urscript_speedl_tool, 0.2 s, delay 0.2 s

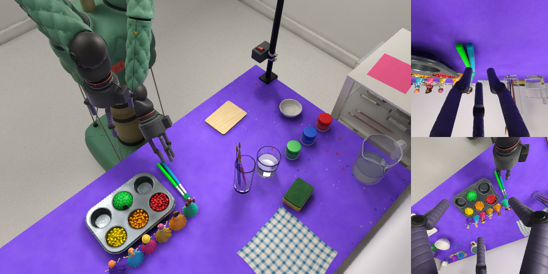R -264 771 602, 0 100 0, 73 0 68, 102. L -149 1056 654, 40 74 -55, 49 34 81, 30. Camera 1860, -2 82 57, 100 2 0

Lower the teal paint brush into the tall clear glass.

speedl(in_tool([0.001, -0.002, 0.002, 0.00, 0.00, 0.00]), a=5) # right
rq_move(0) # right
speedl(in_tool([-0.003, 0.000, 0.000, 0.00, 0.00, 0.00]), a=5) # left
rq_move(179) # left
